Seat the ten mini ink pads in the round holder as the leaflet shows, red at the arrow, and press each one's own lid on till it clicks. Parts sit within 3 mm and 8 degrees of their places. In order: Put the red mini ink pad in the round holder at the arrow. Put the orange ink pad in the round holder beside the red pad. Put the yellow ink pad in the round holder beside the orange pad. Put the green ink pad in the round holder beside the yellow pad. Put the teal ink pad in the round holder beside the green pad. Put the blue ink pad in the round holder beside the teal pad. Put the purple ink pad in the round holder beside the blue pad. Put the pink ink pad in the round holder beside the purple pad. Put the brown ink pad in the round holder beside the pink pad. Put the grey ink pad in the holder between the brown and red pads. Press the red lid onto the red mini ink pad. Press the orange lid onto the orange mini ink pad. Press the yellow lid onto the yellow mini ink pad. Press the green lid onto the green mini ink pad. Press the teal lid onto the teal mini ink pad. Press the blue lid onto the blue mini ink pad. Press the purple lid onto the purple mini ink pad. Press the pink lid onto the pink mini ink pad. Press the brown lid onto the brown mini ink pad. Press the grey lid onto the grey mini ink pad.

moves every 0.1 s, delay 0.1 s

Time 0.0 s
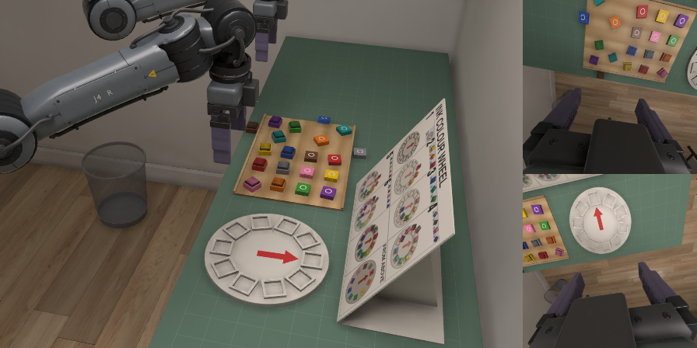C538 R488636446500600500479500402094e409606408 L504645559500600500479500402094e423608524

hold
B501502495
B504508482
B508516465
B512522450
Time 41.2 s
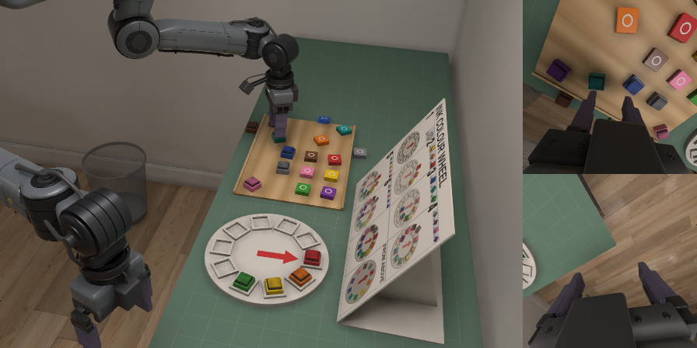C538 R449673376500600500447500415094e375622427 L513696553500600499524499403046e435621530

L502504509
hold
L500500500
hold
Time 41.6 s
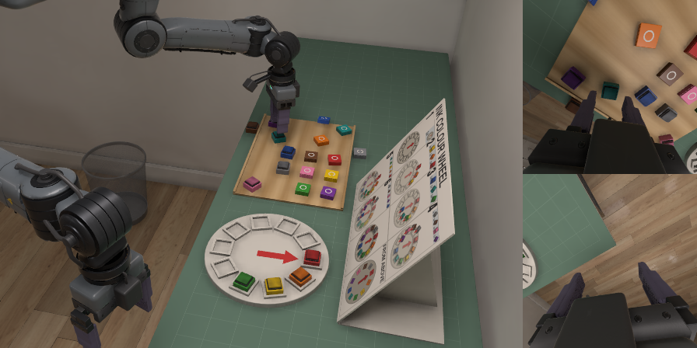C538 R449673376500600500447500415094e375622427 L514697556500600500528500404046e436621532

L500501500
L500510500
L500519499
L500519500
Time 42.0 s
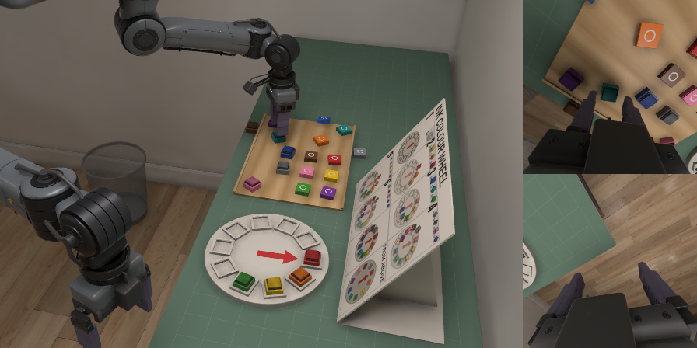C538 R449673376500600500447500415094e375622427 L514702556500600500528500404046e435621536

L500514500
L500507500
hold
L500500500
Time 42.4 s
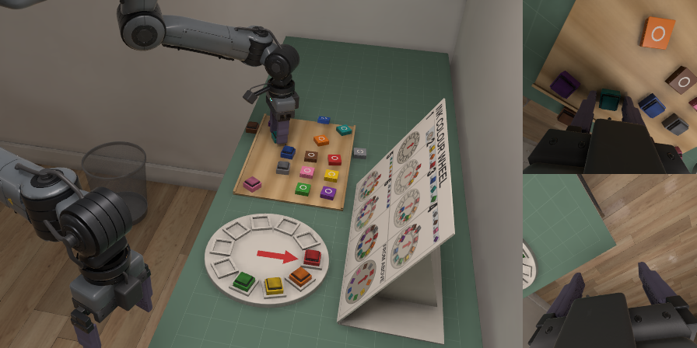C538 R449673376500600500447500415094e375622427 L514706556500600500528500404046e435620539

L500500500500499500474
hold
hold
hold
hold
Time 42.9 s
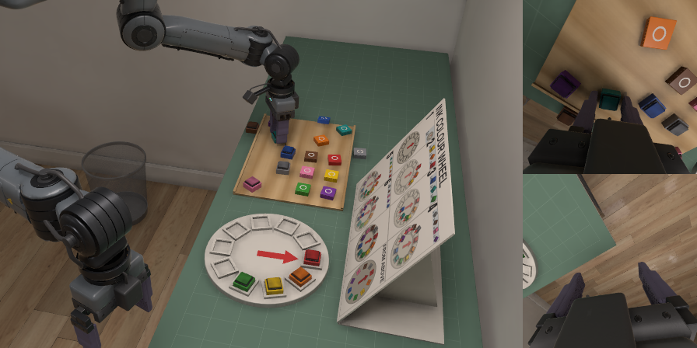C538 R449673376500600500447500415094e375622427 L514706556500600500529500404032e435620539

hold
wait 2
L501490500
L500479497
L496474485
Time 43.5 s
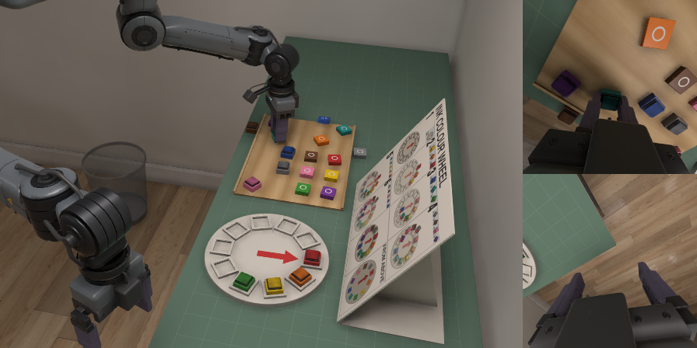C538 R449673376500600500447500415094e375622427 L514702556500600500529500404031e435621535

L492474471500499500500
L489482459500498500500
L487492453
L486498451500498501500e479493508
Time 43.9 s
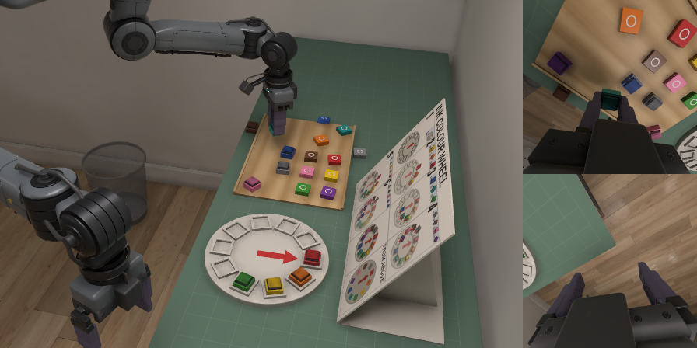C538 R449673376500600500447500415094e375622427 L511693542500600500530500405031e427620527

L487500450e483493515
L488500450499498500500e487494518
L487500449
L486500449499498500500
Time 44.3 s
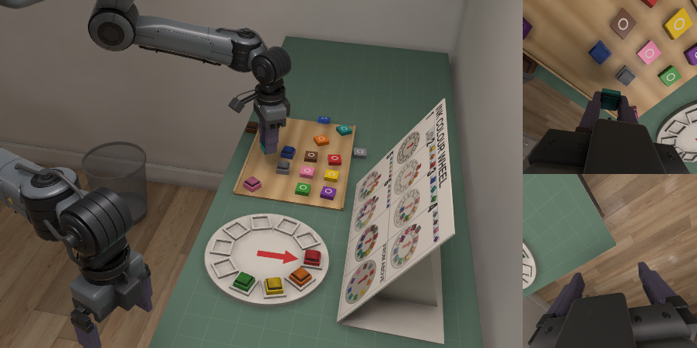C538 R449673376500600500447500415094e375622427 L505693520500600501533501406031e421617535

L487500450
L487500450499498500500
L487500450
L486500450500499500500
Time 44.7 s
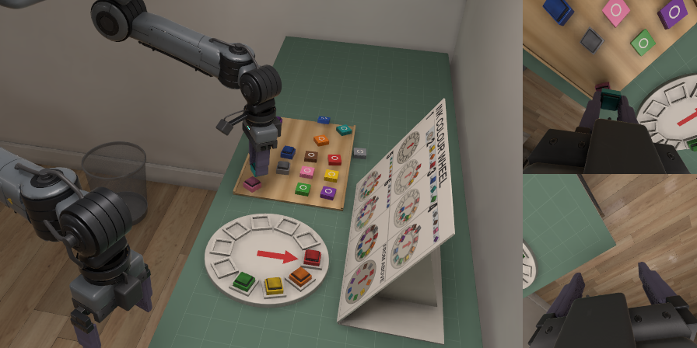C538 R449673376500600500447500415094e375622427 L499693498500600500536500407031e426617543

L487500450500498500500
L487500450
L486500450499499500500
L486500450499498500500
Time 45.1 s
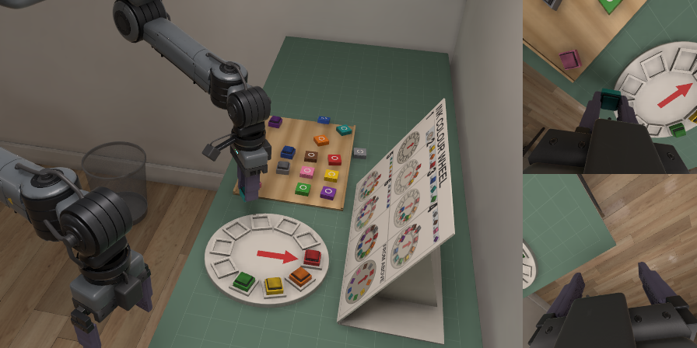C538 R449673376500600500447500415094e375622427 L494693476500600500538500407031e438620542

L487500450500498500500
L487500449500498500500
L487502450
L488506455499499500500
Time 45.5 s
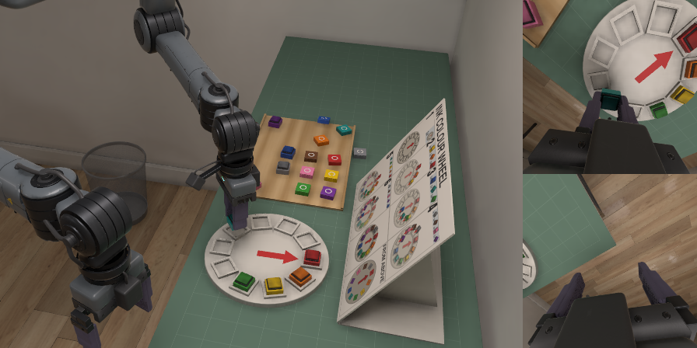C538 R449673376500600500447500415094e375622427 L488693453500600501541500409031e449623531

L490509462499498500500
L493512474
L496513486500499500500
L498508495
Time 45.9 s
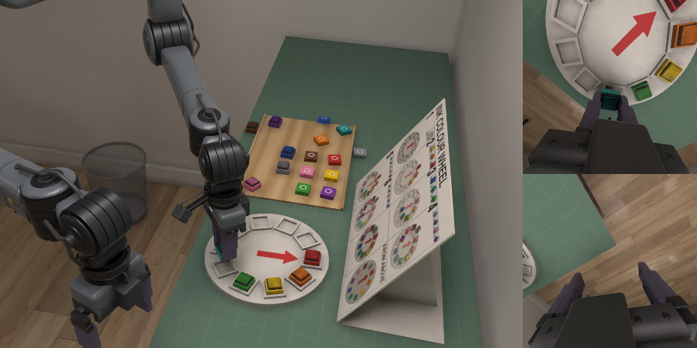C538 R449673376500600500447500415094e375622427 L484698439500600500543500410031e453623521

hold
L500500500
hold
L500501500
L500505500
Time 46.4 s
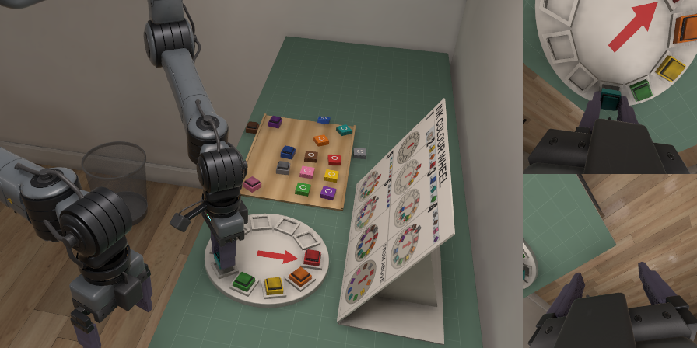C538 R449673376500600500447500415094e375622427 L484699438500600500543500410031e453623520

L500510500e504500499
L500510500e504500499
L501508501e501500499
L500506500e500500498
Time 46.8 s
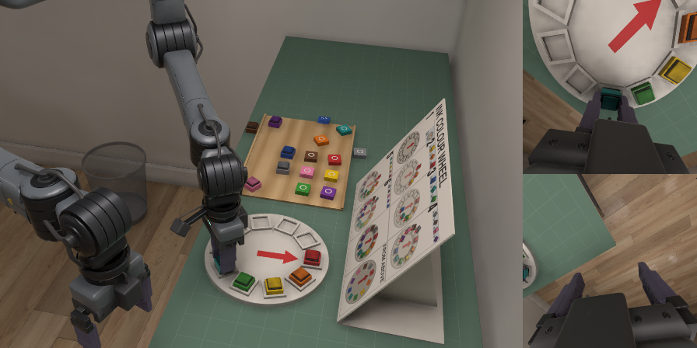C538 R449673376500600500447500415094e375622427 L484703438500600500543500410031e454623520

L500505500e501500499
Le501500499
hold
hold
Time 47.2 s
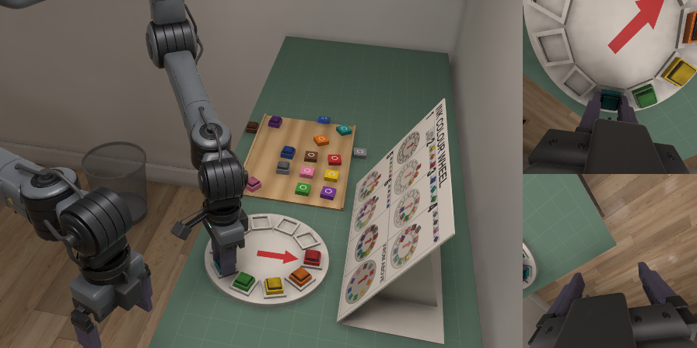C538 R449673376500600500447500415094e375622427 L484704438500600500543500410031e454623519

L500501500500500500515
hold
hold
hold
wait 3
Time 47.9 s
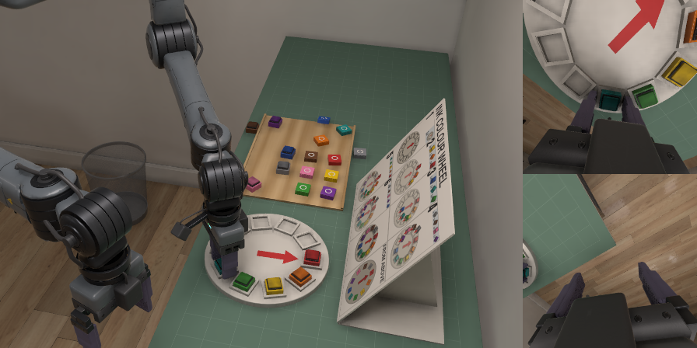C538 R449673376500600500447500415094e375622427 L484705438500600500543500410046e454623519

hold
L501489501
L502478505
L507479520500504500500
L513485536500509500500
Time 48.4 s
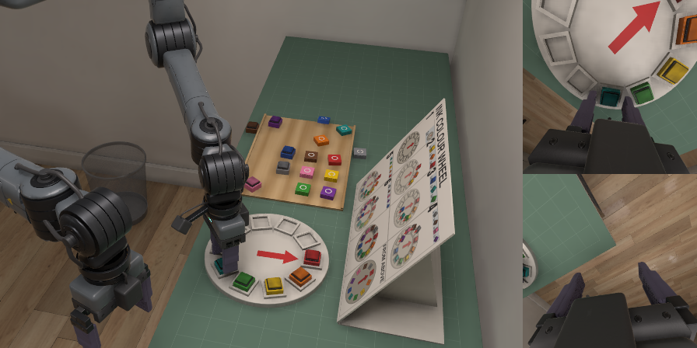C538 R449673376500600500447500415094e375622427 L485698440500600500542500409046e452623524

L517492547500510500500
L518497550500510500500
L518499550500511500500
L518500550501511500500
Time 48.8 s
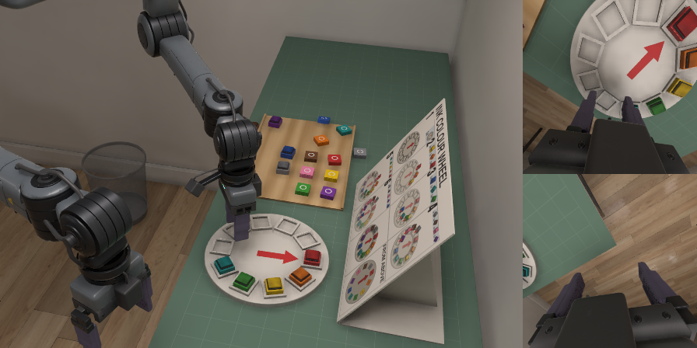C538 R449673376500600500447500415094e375622427 L492695460500600500528500404046e444622537

L518500550501510500500
L519500550500510500500
L518501550500510500500
L518501550501510500500e487497503
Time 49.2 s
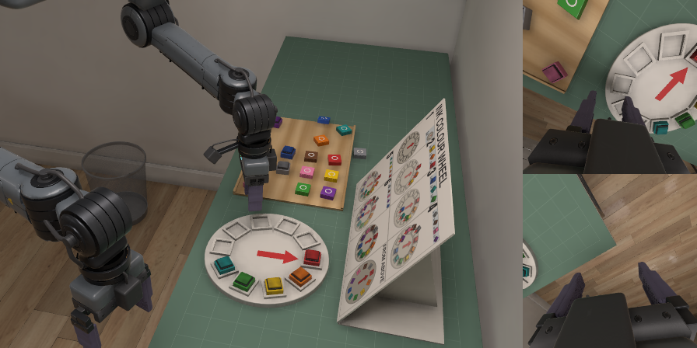C538 R449673376500600500447500415094e375622427 L500695483500600500512500401046e435619542

L519500549501510500500e491499499
L519500549500510500500e493500495
L518500549500510500500e497500494
L518500550500511500500
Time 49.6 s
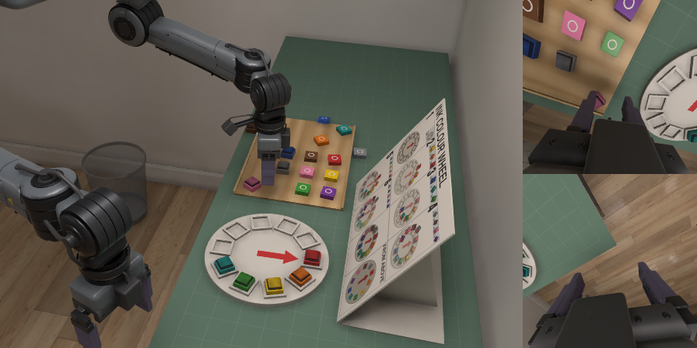C538 R449673376500600500447500415094e375622427 L508695505500600500496500400046e432619540

L519500550501511500500
L518501549501510500500
L517501546500510500500
L515502540500510500500
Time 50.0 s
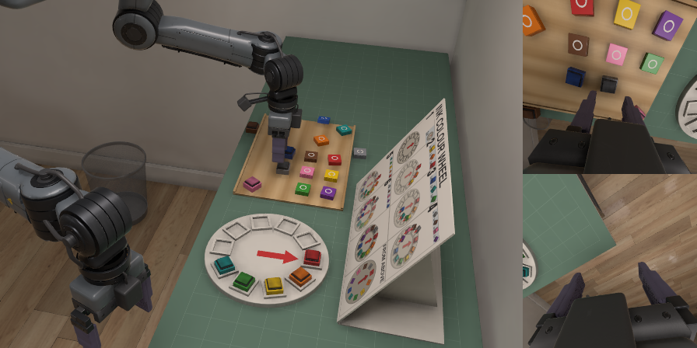C538 R449673376500600500447500415094e375622427 L515695527500600500480500402046e436620539

L511505530501508500500
L507506520501506500500
L503504509
L501501502500501500500
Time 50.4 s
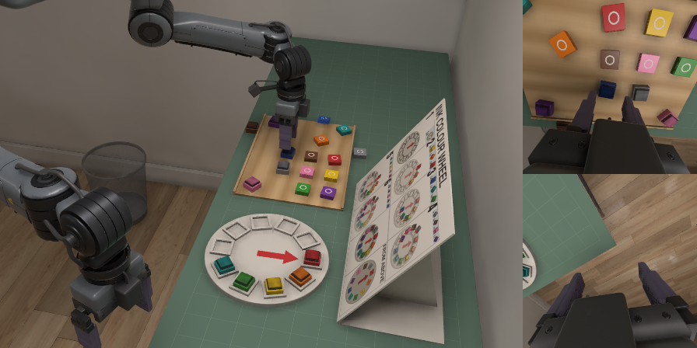C538 R449673376500600500447500415094e375622427 L520697538500600500469500405046e441620544

L500500500
hold
L500502500
L500511499
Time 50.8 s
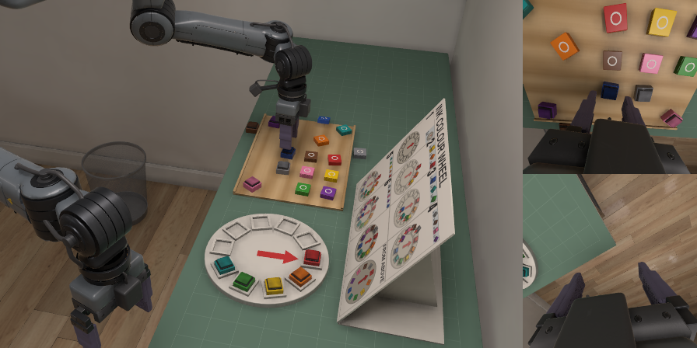C538 R449673376500600500447500415094e375622427 L520697539500600500468500405046e441620545

L500519500
L500519500
L500514500
L500507500
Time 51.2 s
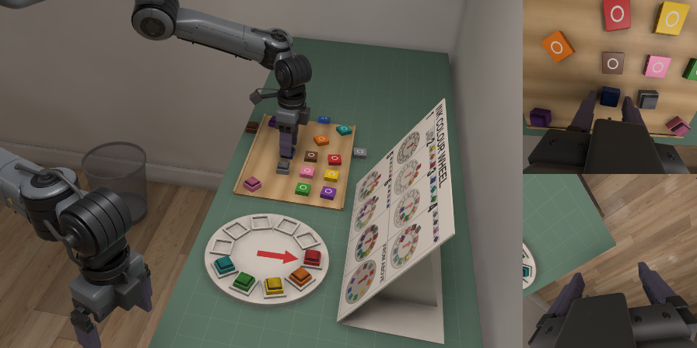C538 R449673376500600500447500415094e375622427 L520705538500600500468500405046e442618550

hold
hold
L500500500500500500474
hold
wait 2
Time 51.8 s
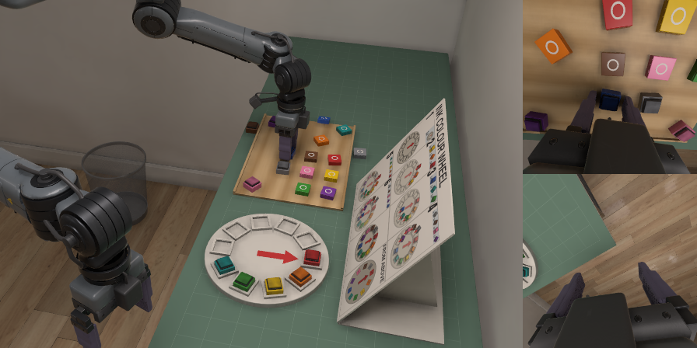C538 R449673376500600500447500415094e375622427 L520706539500600500469500405046e442618550

hold
hold
hold
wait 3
L500489499
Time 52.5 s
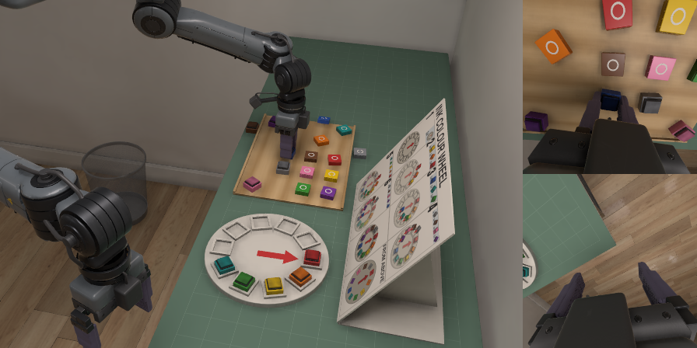C538 R449673376500600500447500415094e375622427 L520706539500600500469500405031e442618550

L499477496
L493473484500499500500
L486475470500498500500
L481483458
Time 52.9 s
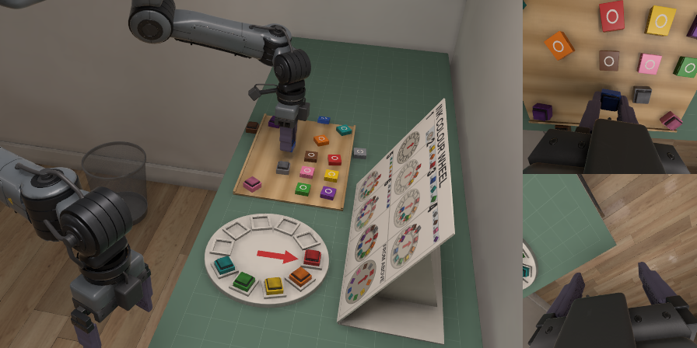C538 R449673376500600500447500415094e375622427 L518696534500600500469500405031e437620541

L479492452500498501500
L478498450500497501500
L477500449
L477500450500498500500
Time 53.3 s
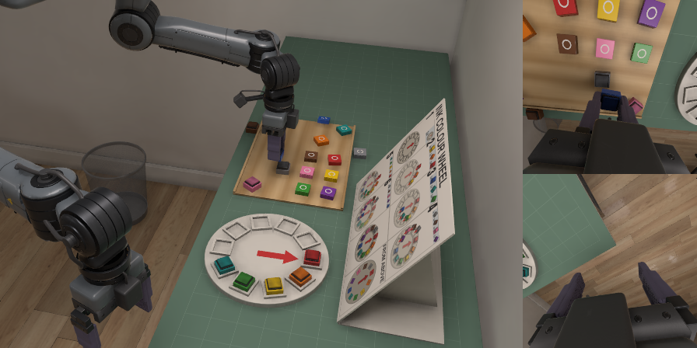C538 R449673376500600500447500415094e375622427 L509693513500600501473500404031e431619540

L478500450499498499500
L478500450499498500500
L477500450499498500500
L477500449499498500500
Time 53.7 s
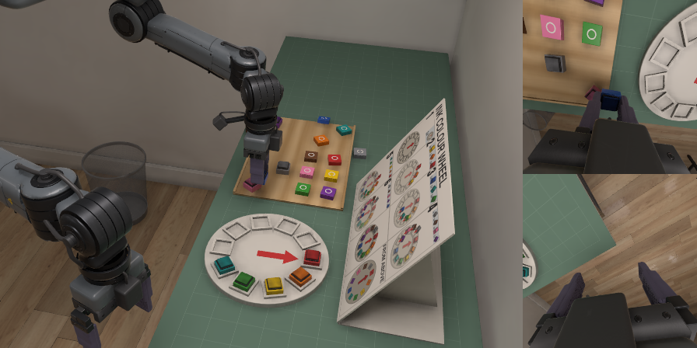C538 R449673376500600500447500415094e375622427 L499693490500600500476500403031e434619545

L477500451500498500500
L478501450500498500500
L479502450499498500500
L480505454499498500500
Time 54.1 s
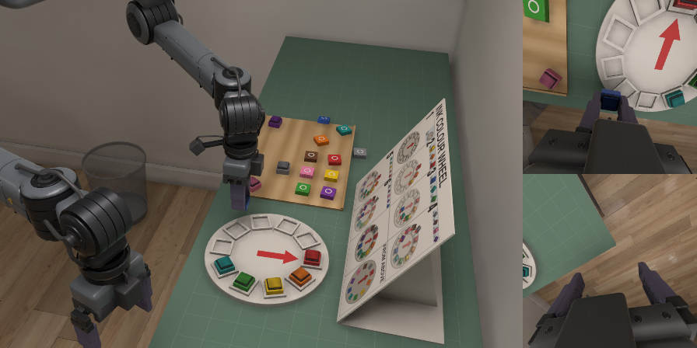C538 R449673376500600500447500415094e375622427 L489693468500600501479501402031e444621541

L482509461
L488513474500499500500
L493513485499498501500e512502489
L497508494e507501495
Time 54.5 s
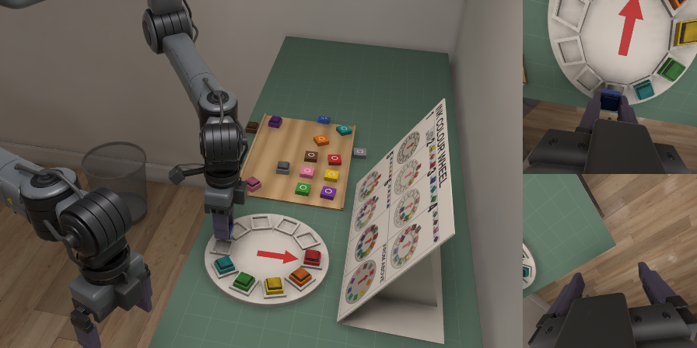C538 R449673376500600500447500415094e375622427 L483698453500600501481501402031e452622534

L500503499500500500500e501500499
Le498500500
hold
hold
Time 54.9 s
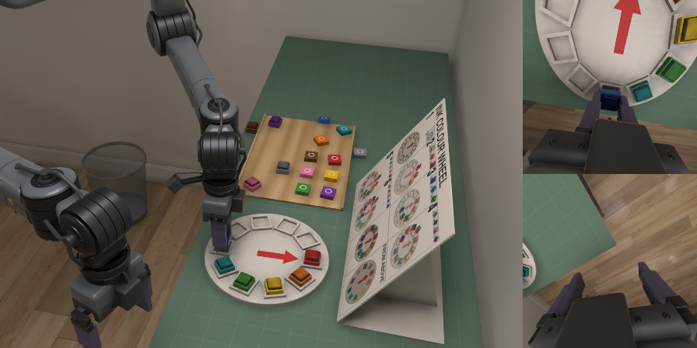C538 R449673376500600500447500415094e375622427 L482700453500600500482500402031e452622534

L500504500
L500509500
L500510500
L500508500
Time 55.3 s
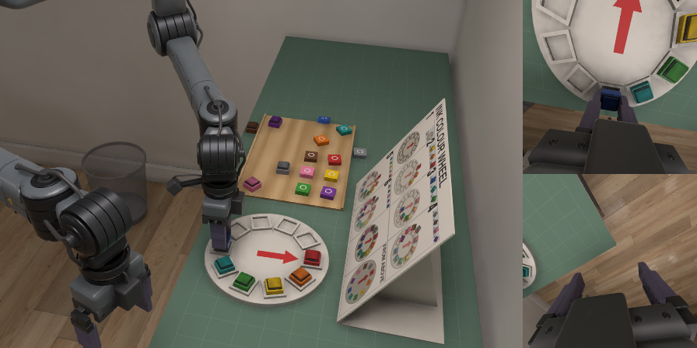C538 R449673376500600500447500415094e375622427 L482702453500600500482500402031e453622534

L500506500
L500505500
hold
L500501500
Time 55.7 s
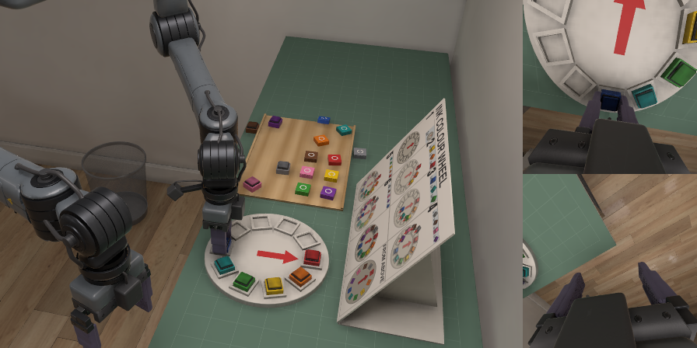C538 R449673376500600500447500415094e375622427 L482704453500600500482500402031e454622533

hold
hold
L500501500500500500515
L500500500
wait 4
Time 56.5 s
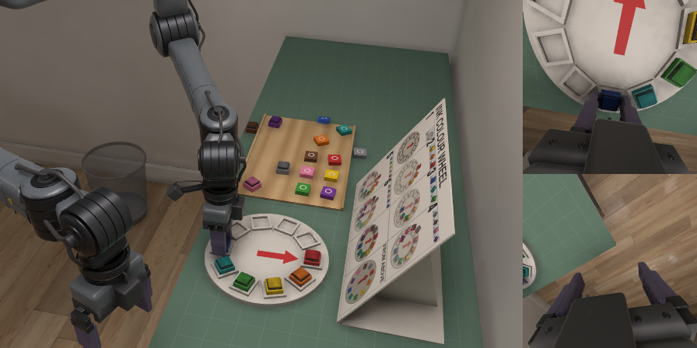C538 R449673376500600500447500415094e375622427 L482704453500600500482500402046e454623533

hold
hold
L500490501
L501480505
L505479519500501500500
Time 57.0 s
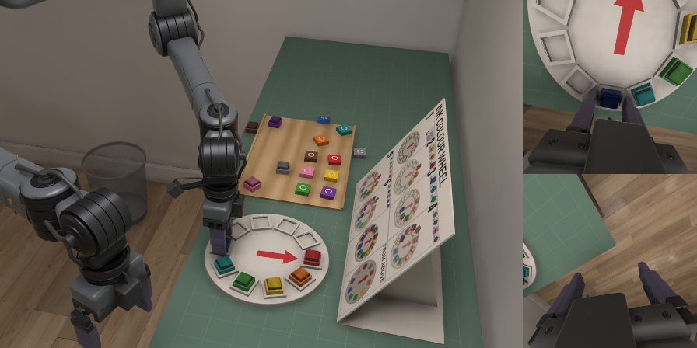C538 R449673376500600500447500415094e375622427 L482700453500600500482500402046e452622535

L509483535
L512490546500502500500
L513496550
L513500551500502500500
